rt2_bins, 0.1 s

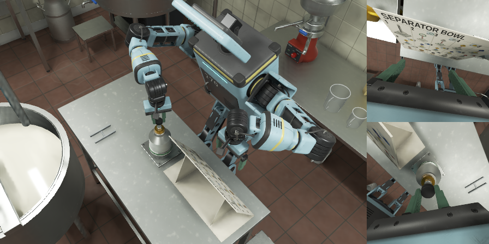R 455 -3 241, -1 0 -100, 91 -42 -1, 33. L 380 360 333, 0 0 -100, 0 -100 0, 110. Base. Camera 933 771 1411, -38 -47 -79, -79 61 1

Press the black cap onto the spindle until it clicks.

0 128 128 125 128 128 128 208 128 128 128 128 128 128 0 128 128 128
